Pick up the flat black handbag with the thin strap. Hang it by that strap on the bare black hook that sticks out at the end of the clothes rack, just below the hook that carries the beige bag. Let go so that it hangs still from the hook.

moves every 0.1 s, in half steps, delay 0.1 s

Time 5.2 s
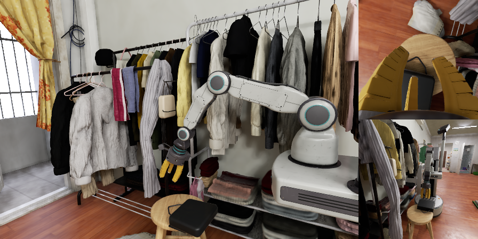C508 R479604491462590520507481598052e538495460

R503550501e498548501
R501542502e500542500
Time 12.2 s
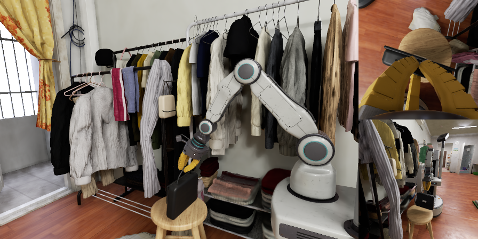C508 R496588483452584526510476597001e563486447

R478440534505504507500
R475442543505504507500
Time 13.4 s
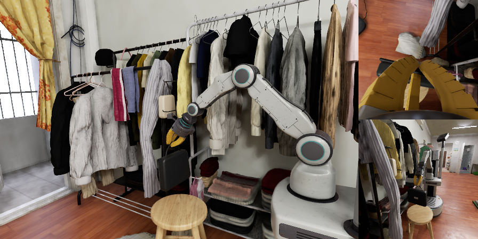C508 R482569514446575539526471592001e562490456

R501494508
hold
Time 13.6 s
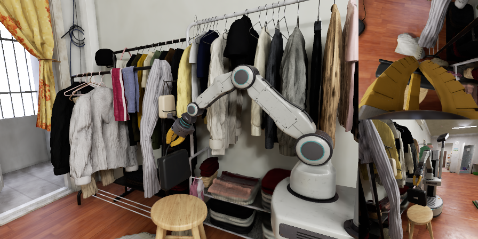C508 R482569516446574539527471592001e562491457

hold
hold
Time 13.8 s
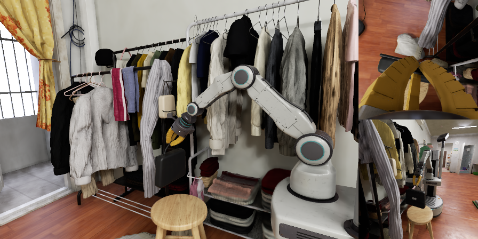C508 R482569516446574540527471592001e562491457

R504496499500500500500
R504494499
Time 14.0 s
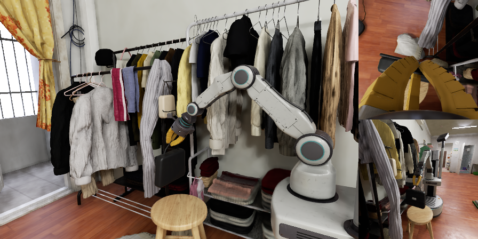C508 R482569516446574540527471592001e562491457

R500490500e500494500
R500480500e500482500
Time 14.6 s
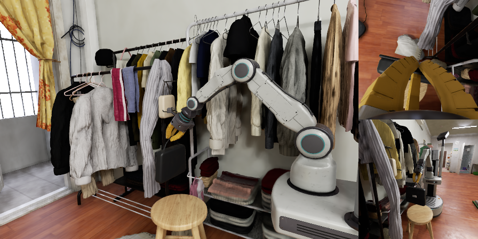C508 R482561516446574540527471592001e562485457

R502454499e500458500
R502456499e500458500
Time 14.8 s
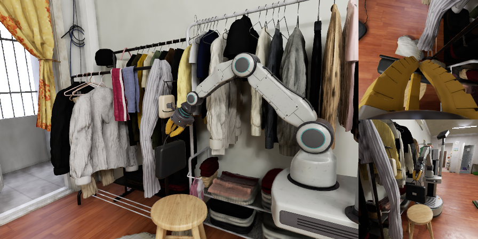C508 R482555516446574540527471592001e563480457

R502454499e502456499
R502452499e502456499
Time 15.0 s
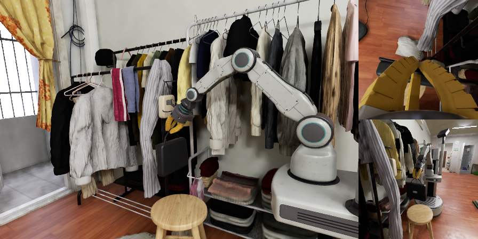C508 R482550516446574540527471592001e562473457

R502454499e502456499
R502456499e502456499
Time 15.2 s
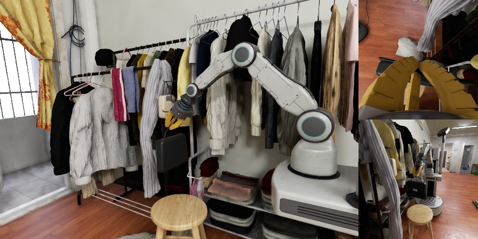C508 R482545516446574540527471592001e562469457

R504452499e502456499
R504454499e502456499
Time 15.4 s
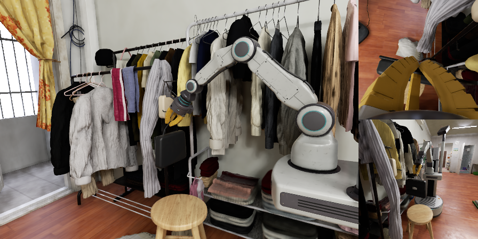C508 R482542516446574540527471592001e562466457

R502454499e502456499
R502454499e502456499
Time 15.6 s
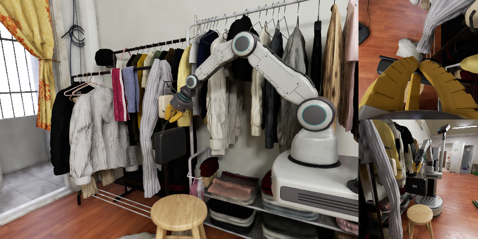C508 R482536516446574540527471592001e562459457

R502454499e502456499
R502456499e502456499
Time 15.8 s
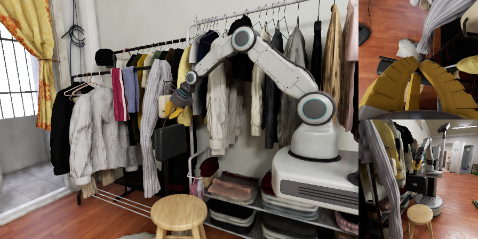C508 R482532516446574540527471592001e562457457

R502462499e498460501
R504472499e498468501
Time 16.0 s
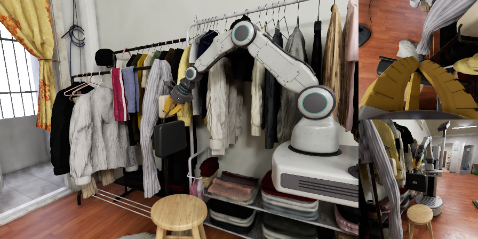C508 R482528516446574540527471592001e562452457

hold
hold
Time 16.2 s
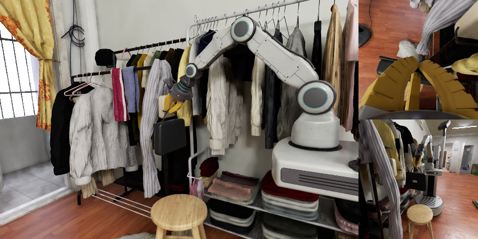C508 R482526516446574540527471592001e562449457

hold
hold
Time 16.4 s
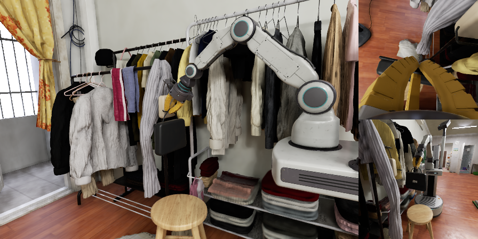C508 R482527516446574540527471592001e562449457

hold
R495492504501502502500
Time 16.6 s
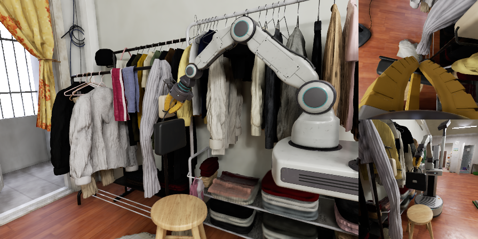C508 R482526516446574540527471592001e562449457

R488490509500502504500
R478490515499506509500
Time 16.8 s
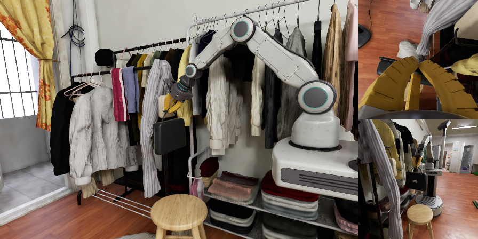C508 R481526517446574540528471592001e562449458

R468490523500508513500
R459490528500508517500
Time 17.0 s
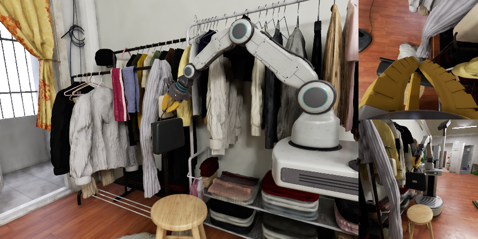C508 R478525518444572541531472591001e561450458

R454486532501510519500
R452486533499510520500
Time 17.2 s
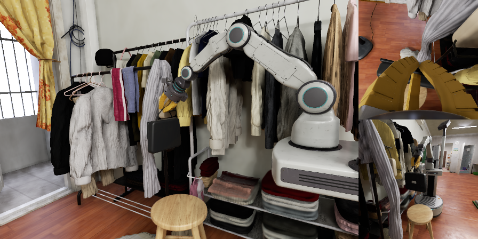C508 R473525522441568543536474590001e558453460

R452486533499510520500
R455490529501508519500
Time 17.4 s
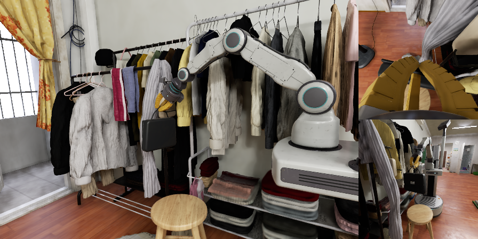C508 R468524526438564545541478588001e556457462

R462490525500506517500
R476490515500504513500
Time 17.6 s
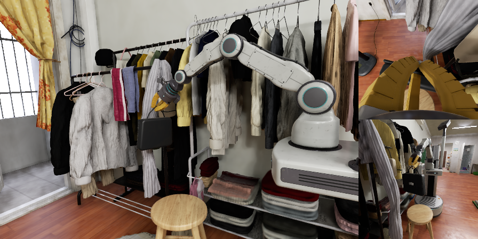C508 R463524529435560547545480587001e553461464

R486490509501502508500
R495492504500502504500
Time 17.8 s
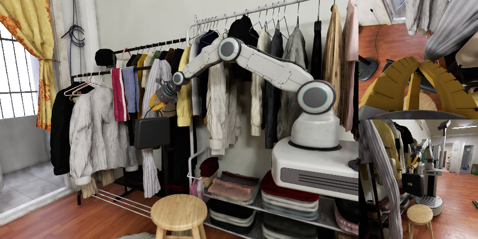C508 R460523531434557548547482586001e551465465

hold
hold
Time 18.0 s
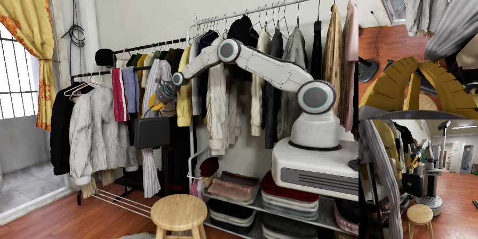C508 R459523531434557548548483586001e551465465

hold
hold
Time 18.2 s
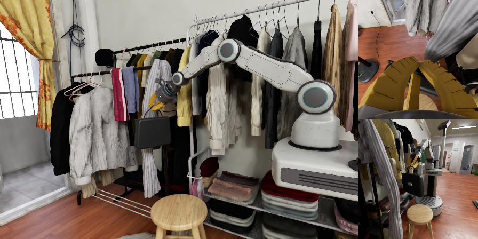C508 R459523531434557548548483586001e551465465

hold
hold
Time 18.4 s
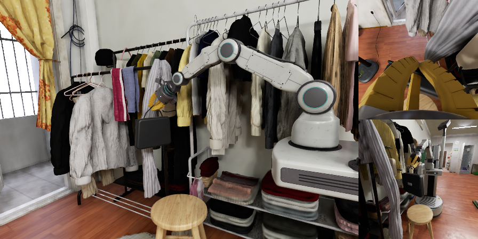C508 R459523531434557548548483586001e551465465

R503494501
R502492506501500502500
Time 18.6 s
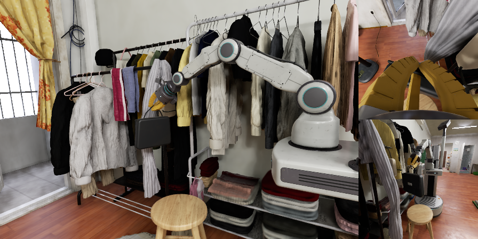C508 R459523531434557548548483586001e551465465

R501490515501502504500
R500490523504502505500
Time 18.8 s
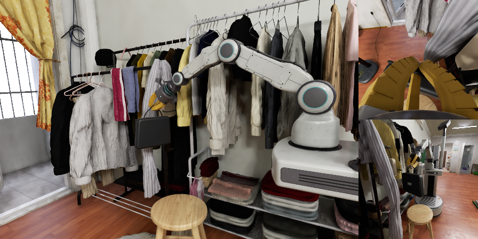C508 R459522533433556549548482586001e551466466

R497490531503502503500
R494492534503504501500
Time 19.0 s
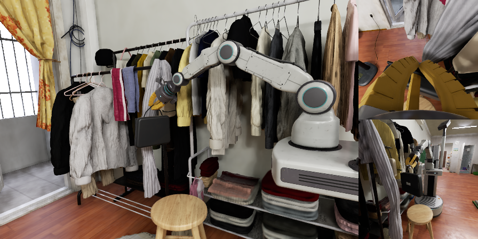C508 R459522536433555551549482585001e550468467

R489492534
R488496530
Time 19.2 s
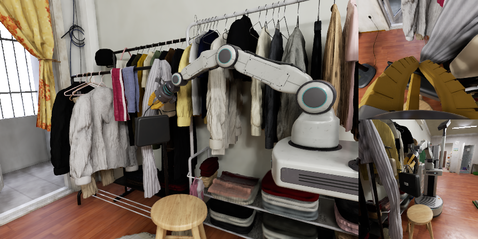C508 R457522540434554551550481584001e549472469

R491494527503502501500
R497492527
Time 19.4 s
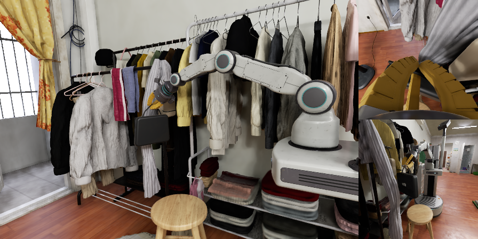C508 R456522543434554552551481584001e548477471

R503492525502502499500
R508494523504500499500
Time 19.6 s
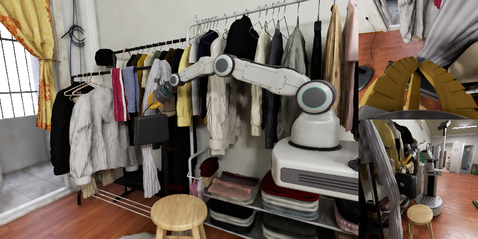C508 R456522546435554553551480584001e547480473

R514494520504500499500
R520492518504500499500
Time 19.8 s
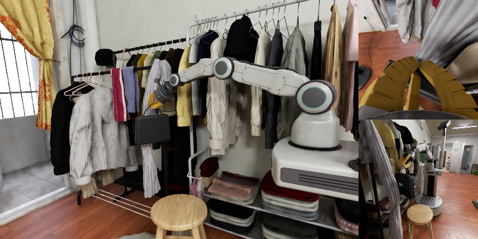C508 R456522548435554554551479583001e547481473

R523494511505500496500
R526494501507498495500
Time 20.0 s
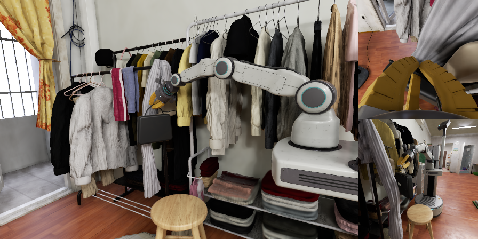C508 R459522550436554555551477583001e548481474

R526494495506496493500
R524496491508494493500
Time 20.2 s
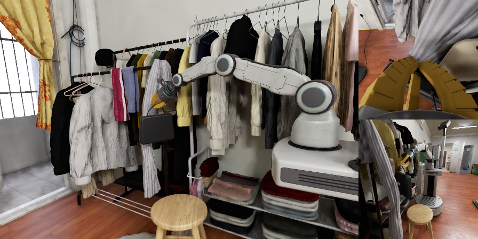C508 R462522550436554555549473583001e550476473

R523498492508494493500
R522498490508494493500
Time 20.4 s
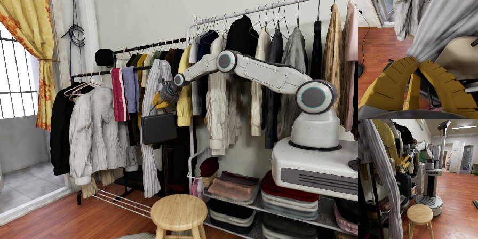C508 R463522549436554555547470583001e551474473

R520498490510492492500
R519500489510492492500
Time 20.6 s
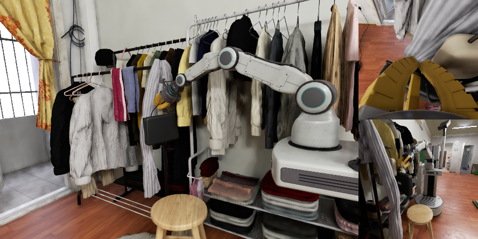C508 R465522548436553556544466583001e552471472

R518502491509492490500
R516502492509492490500
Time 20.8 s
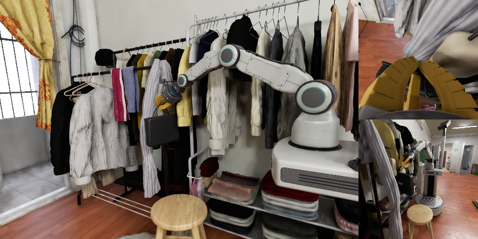C508 R467523547436553556540461583001e553469472

R513504495509492490500
R511504496508494493500
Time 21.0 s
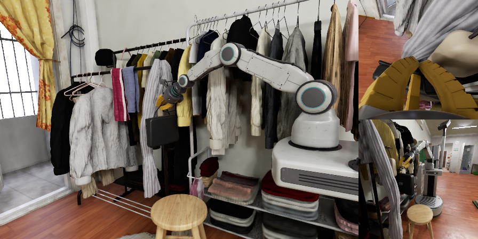C508 R468524546437554556536457583001e554468471

R510502498508494493500
R509504497508494493500
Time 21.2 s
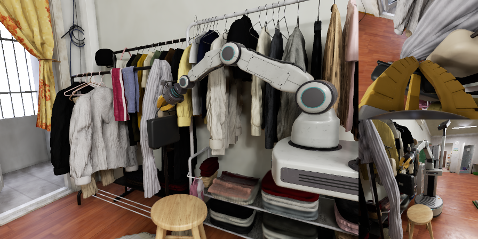C508 R469525546437554556533453582001e554467471

R508506497506494493500
R506508498507496495500
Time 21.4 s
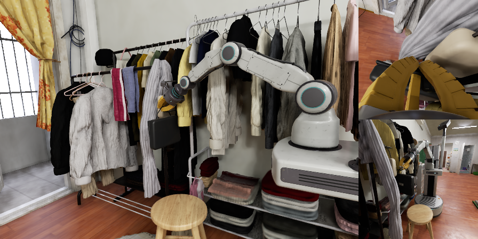C508 R470526546437554556529449581001e554467471

R504506499505496496500
R504502499
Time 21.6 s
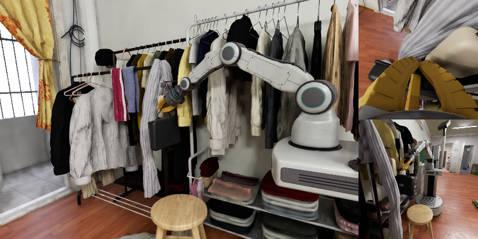C508 R470528546437554556527447581001e554467471

hold
hold
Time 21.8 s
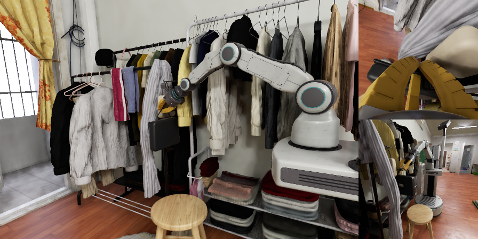C508 R470528546437554556527447581001e554468471

hold
R504494499500500500540
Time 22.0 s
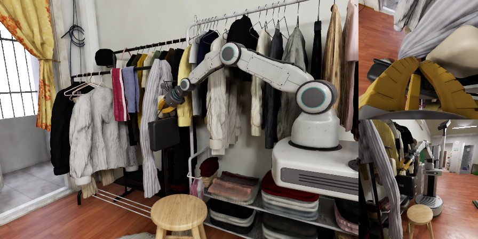C508 R470528546437554556527447581001e554468471

R504494499500500500540
R502494499500500500540
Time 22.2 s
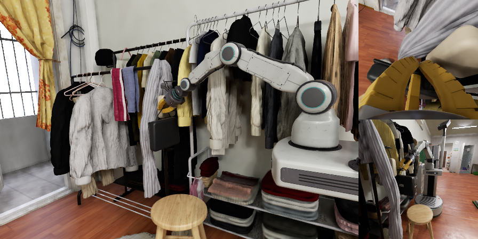C508 R470528546437554556527447581001e554467471

R502496499500500500540
R504496499500500500540
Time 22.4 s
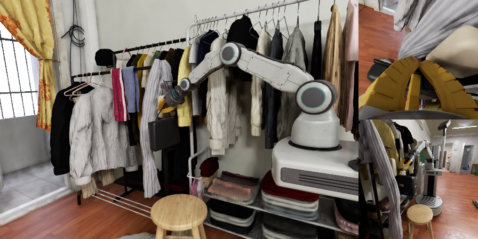C508 R470528546437554556527447581006e554467471

R504500499499500498540
R502502499499500498531
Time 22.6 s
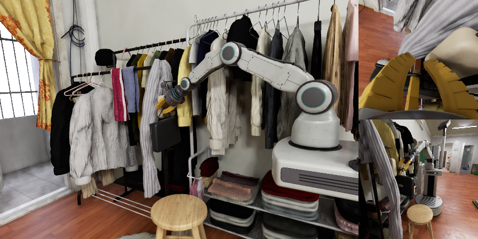C508 R470527546437553556527447580025e554467471

hold
hold
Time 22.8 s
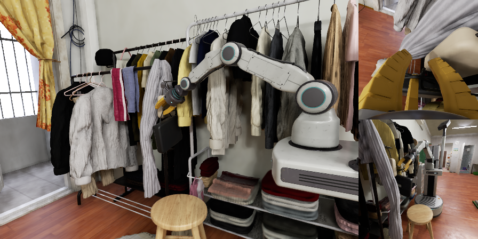C508 R470527546437554556526447580045e554467471

hold
R501502497
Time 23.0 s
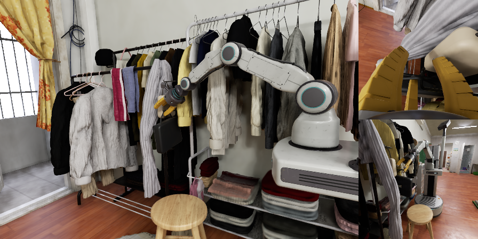C508 R470527546437554556526447580053e554467472

hold
hold
